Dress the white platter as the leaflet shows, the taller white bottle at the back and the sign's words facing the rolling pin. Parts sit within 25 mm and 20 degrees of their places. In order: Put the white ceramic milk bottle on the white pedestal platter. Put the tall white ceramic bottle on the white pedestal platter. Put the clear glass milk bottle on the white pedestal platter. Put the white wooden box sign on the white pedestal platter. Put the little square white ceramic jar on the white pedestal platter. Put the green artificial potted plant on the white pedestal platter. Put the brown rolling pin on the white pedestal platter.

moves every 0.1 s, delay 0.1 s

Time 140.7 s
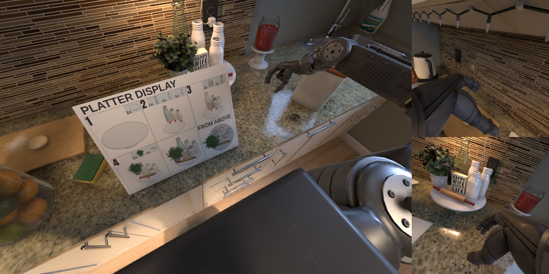C555 R562593376462592488469499595045t512510605i520568605m506568606r491534555l482533550e615553290 L371552324507562578599503489076t512505605i520417606m505416605r491466555l482467549e374534214 E473555

hold
hold
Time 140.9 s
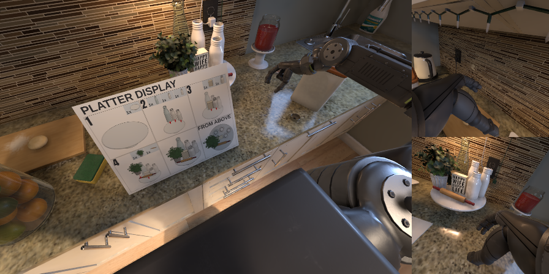C555 R562593376462592488469499595045t512510605i520568605m506568606r491534555l482533550e615553290 L371552324507562578599503489076t512505605i520417606m505416605r491466555l482467549e374534214 E473555

done
